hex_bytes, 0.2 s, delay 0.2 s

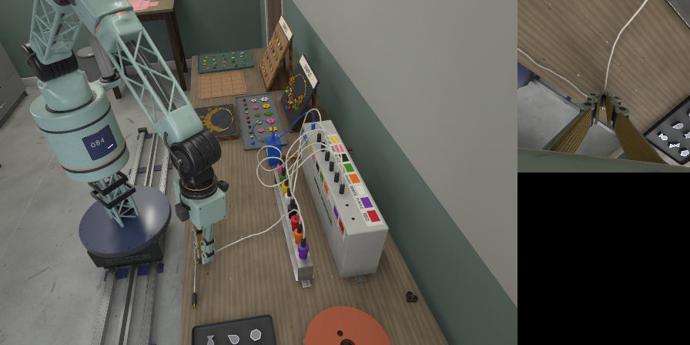R -203 798 570, -10 99 -8, 62 0 -79, 11. Camera 844, -4 66 75, 100 7 0

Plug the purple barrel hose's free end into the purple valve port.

87C8835F27929F3896FF6
